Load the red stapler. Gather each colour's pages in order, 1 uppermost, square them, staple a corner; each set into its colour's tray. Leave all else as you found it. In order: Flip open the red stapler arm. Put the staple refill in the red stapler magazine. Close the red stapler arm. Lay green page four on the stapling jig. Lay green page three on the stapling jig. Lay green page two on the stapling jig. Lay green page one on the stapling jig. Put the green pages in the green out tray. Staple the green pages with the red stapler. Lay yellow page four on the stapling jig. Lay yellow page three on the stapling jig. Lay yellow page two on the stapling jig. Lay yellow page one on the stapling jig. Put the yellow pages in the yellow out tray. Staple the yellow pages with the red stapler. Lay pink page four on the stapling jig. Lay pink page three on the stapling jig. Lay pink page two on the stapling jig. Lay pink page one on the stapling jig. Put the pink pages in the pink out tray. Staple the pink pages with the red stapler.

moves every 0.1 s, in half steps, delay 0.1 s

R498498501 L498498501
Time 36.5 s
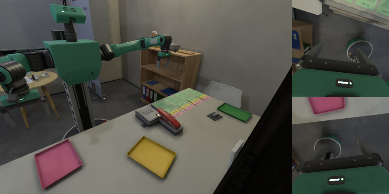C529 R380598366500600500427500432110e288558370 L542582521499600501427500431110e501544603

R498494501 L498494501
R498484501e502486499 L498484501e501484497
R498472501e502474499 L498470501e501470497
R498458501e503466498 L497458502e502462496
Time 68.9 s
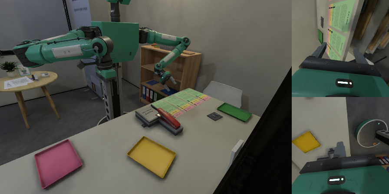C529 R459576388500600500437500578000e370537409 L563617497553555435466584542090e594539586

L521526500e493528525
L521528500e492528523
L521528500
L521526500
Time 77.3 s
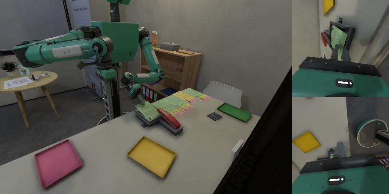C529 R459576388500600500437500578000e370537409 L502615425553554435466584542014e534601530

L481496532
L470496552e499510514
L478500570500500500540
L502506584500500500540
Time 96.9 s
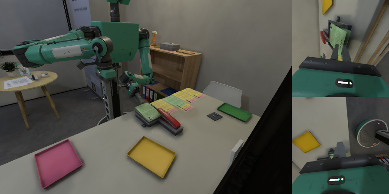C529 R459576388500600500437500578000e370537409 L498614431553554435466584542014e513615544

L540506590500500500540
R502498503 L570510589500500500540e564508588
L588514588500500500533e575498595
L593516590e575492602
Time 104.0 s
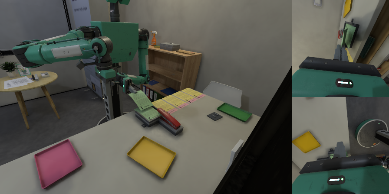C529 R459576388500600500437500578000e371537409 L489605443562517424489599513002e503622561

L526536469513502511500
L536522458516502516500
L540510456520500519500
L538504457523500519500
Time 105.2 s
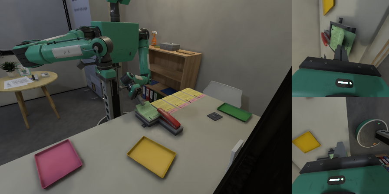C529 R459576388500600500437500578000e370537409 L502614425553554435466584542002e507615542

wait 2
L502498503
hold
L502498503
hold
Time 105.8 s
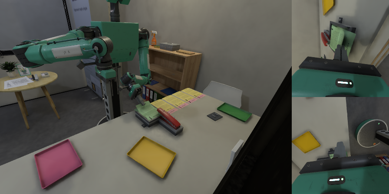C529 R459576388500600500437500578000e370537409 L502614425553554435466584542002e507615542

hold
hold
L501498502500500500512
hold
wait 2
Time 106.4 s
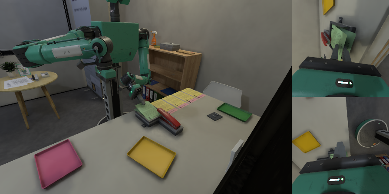C529 R459576388500600500437500578000e370537409 L503615425553554435466584542014e507615542

R511500507 L493498511
R532504512 L479498528
R561512518e558508488 L468502541492498493500
R590518524e582510485 L463510549476498479500
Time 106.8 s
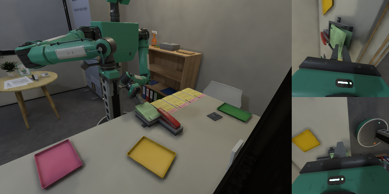C529 R464578390500600500437500578000e374538408 L500614428553553434466585541014e506616544

R612522530e603512487 L469516539465500472486
R620522532 L487520517465502472500
R622524531 L503520498469502474500
R619526531 L513512486470500476500
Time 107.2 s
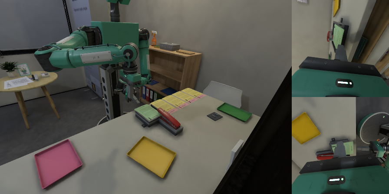C529 R489583395499600501437499578000e395540406 L495618434561525425484597519000e507620554

R616526533 L515504482478500482500
R612528535 L515500482491500492500
R597534536e595508524 L514498488
R580540539
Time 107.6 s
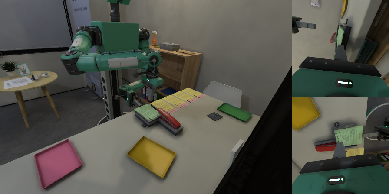C529 R514590402499600501437499578000e420544409 L498620430563508423495600507000e511619553

R560536532 L499498505
R542528524 L489498513
R522514515 L489498513500500500526
R507506508499500498500 L493498508
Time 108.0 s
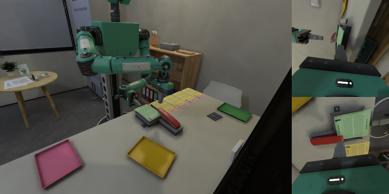C529 R526597407499600501437499578000e434547413 L497620431563509423495600507000e511619553

hold
hold
L505498497
L514498485496500498500
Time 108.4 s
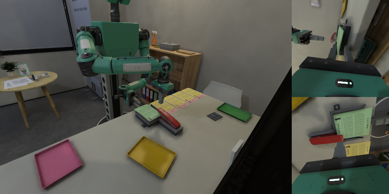C529 R527598408500600500437500578000e434547414 L497620431563509423495600507026e510619554

L521500476
L523500475496500498500
L517498481496500498474
L508498493
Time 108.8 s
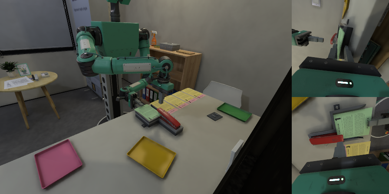C529 R527598408500600500437500578000e434547414 L502620425563505423497600504026e512618550

hold
hold
hold
hold
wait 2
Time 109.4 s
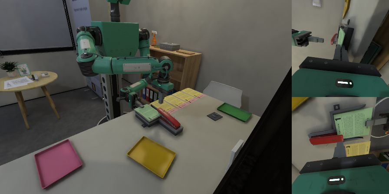C529 R527598408500600500437500578000e434547414 L502620425563505422497600504003e512618549

R502496503
hold
R500498504
hold
hold
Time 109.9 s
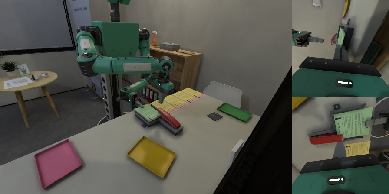C529 R527598408500600500437500578000e435547414 L502620425563505422497600504003e512618549

R501524497
R503550494
R502556496
R501548502
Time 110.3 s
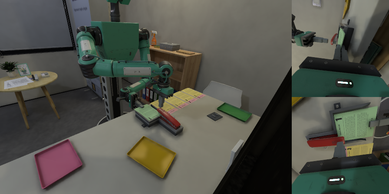C529 R527606407500600500437500578000e435552415 L502620425563505423497600504003e512618549

R499546503
R499544503
R500542500e504514507
R500554500 Le507498496
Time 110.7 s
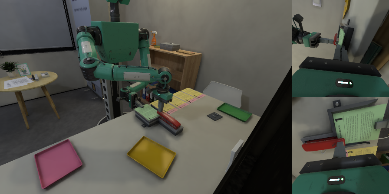C529 R527612407501600500437501578000e435554416 L502620425563505422497600504003e512617549

R500552500
hold
hold
hold
R500542500
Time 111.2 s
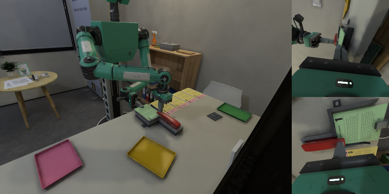C529 R527612407501600500437501578000e436554416 L502620425563505422497600504003e513617548

R500532500
R500510500
R500484500 L499498503
R499460503 L493496511503500501500
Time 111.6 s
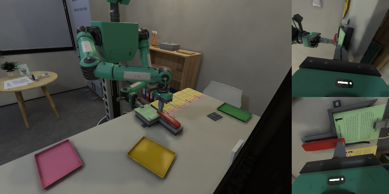C529 R527611407500600500437500578000e436554416 L502620425563505422497600504003e513617549

R498436504 L483494523504500502500
R497434506e499468491 L468486541
R497448506e503472494 L457474557
R499472505 L457450557496500498500
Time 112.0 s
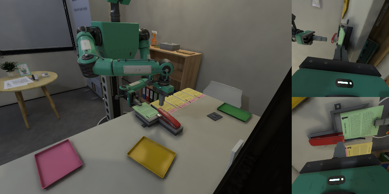C529 R527599407500600500437500578000e435549414 L497618431563507422496600506003e512619552

L464430546492500493500
L476432530492500493500
L485446518493498495500
L493470508
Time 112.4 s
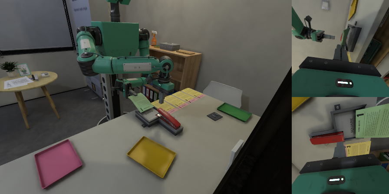C529 R527597407500600500437500578000e435547414 L490605440563502422499600501003e510620557

L499490505
hold
hold
hold
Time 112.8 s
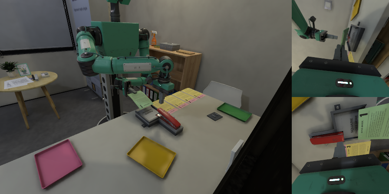C529 R527597407500600500437500578000e435547414 L490603441563500423500600500003e509620557

hold
hold
hold
hold
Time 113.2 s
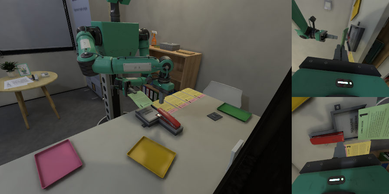C529 R527597407500600500437500578000e435547414 L490603441563500423500600500003e509620557

R495482499 L515486505
R486466496 L532472512503500501500e528496505
R464452490 L555458519506500503500e543494510
R439448482 L573448523506500506500
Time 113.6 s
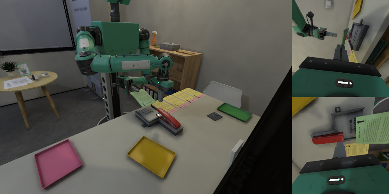C529 R525593406500600500437500578000e433546413 L495599442563502422499600502003e512620557

R412454475 L595452521506500506500
R391470471 L609468518505500504500
R380476468e389490479 L625482516e584480535
R378478469e387486484 L631492515501500502500e589474539
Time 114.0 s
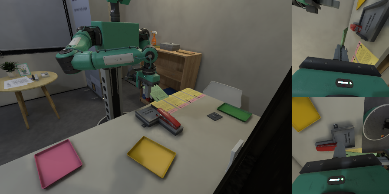C529 R504584400501600500437501578000e415543407 L517590445562508422495600506003e525618562

R376476470e385486492 L635496515e588468541
R376478470 L636496516501498502500e582464543
R378478469 L635496515503498501500e577460541
R384478470 L635498515503500501500e575458542
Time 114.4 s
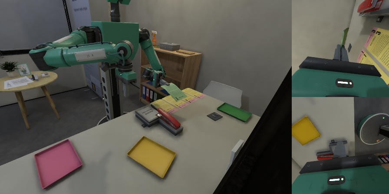C529 R477580393501600500437501578000e389540406 L547590448563510423494600508003e544612572

R409482478 L635496515502500503500e570456541
R442488487 L634496516e563454538
R473494493 L635498515503500501500
R493498500 L634498513503500501500
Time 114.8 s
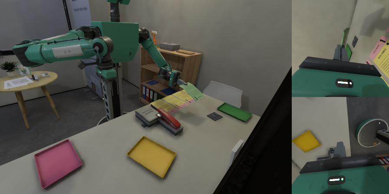C529 R459576388501600500437501578000e371537409 L577590450563512423492599509003e560602581

L635496515504500502500
L635496515
L633496514501500502500
L631496515501500502500
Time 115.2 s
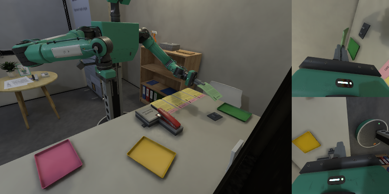C529 R459577388500600500437500578000e370537409 L607589452562514423491599511003e570591587

L631496515504500502500
L625496513
L598496510
L565498509
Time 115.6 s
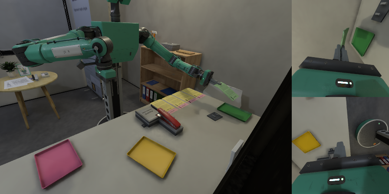C529 R459577388500600500437500578000e370537409 L636589454562517423490599513003e578581587

L528498505
hold
L497498502
hold
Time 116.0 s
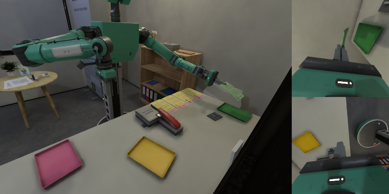C529 R459577388500600500437500578000e370537409 L642589455562517423490599513003e580579586

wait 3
L497498502
R498498501 L496498500
L496496500
hold
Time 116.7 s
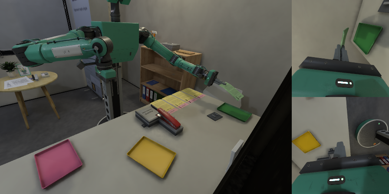C529 R459577388500600500437500578000e370537409 L641589455562517423490599513003e580579586

hold
L499498503
L501506497501500502500
L503522489
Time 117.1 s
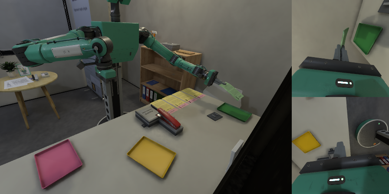C529 R459577388500600500437500578000e370537409 L641589455562517423489599513003e580579586

L506542474503500501500
L508564461504498502500
L511576455506498506500
L516580459510500510500
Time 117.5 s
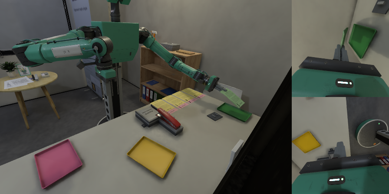C529 R459577388500600500437500578000e370537409 L643603446562521424486598516003e576584575

L517574465517500513500
L515562473523500519500
L512548484526500522500
L509534492529500522500
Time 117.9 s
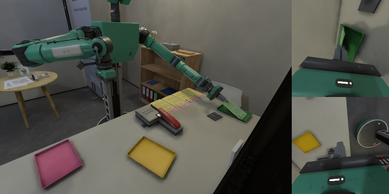C529 R459577388500600500437500578000e370537409 L647616440559537428476593529003e578579565

L506522499526500522500
L503512501519500517500
L499506503510500510500e508468474
hold
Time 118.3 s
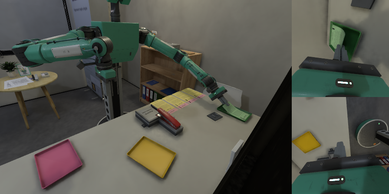C529 R459577388500600500437500578000e370537409 L648621439552556436465583543003e583565558

L498498504501500502500
L497498502
hold
L497498502500500500511
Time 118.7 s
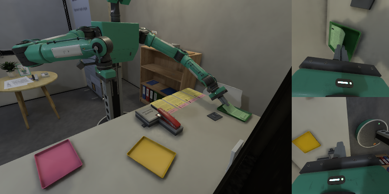C529 R459576388500600500437500578000e370537409 L648621439552557436464582544003e584563557

hold
hold
hold
L492496509
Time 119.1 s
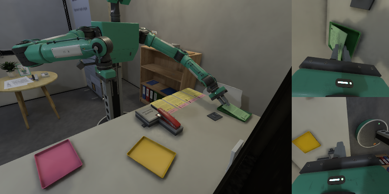C529 R459577388500600500437500578000e370537409 L648621439552557437464582544014e584563557

L481490523
L469470539499500498500
L458442552495500496500
L454414556491500492500
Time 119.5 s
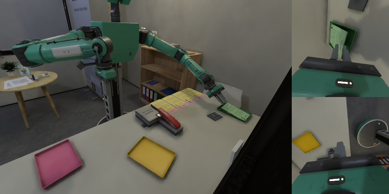C529 R459577388500600500437500578000e370537409 L643617445553556436464583544014e586563564

L462388547484500488500
L472392532484502488500
L481416520487502489500
L488450511492500493500
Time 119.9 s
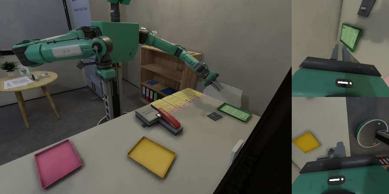C529 R459576388500600500437500578000e370537409 L636595454556545431472589535014e589560582

L496478505
hold
hold
hold
Le504486495
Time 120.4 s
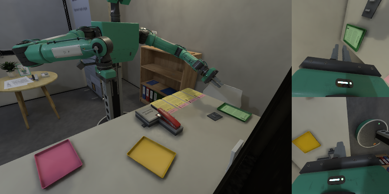C529 R459577388500600500437500578000e370537409 L635591455557542430473591533014e590559585

Le511466491
Le514456492
Le514452492
Le512454489
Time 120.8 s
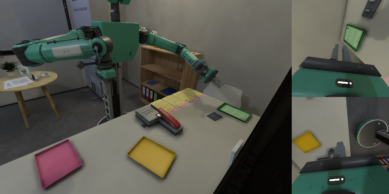C529 R459577388500600500437500578000e370537409 L635591455557542430473591533014e591553585

L497498502e511454487
Le510456481
Le508458482
Le506460483
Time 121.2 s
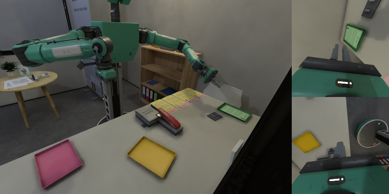C529 R459577388500600500437500578000e370537409 L635591455557542430473591532014e594543583

hold
hold
hold
hold
